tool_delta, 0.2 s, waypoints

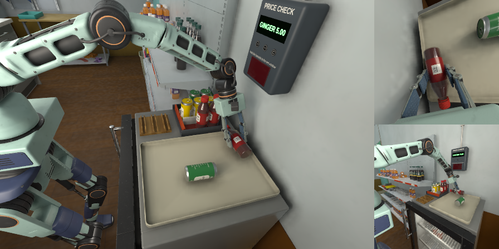R 222 481 495, 32 90 -29, -92 21 -34, 50. Base. Camera 536, 3 64 77, 100 -5 0

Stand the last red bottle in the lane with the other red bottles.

R506510480500479506495 B500500500
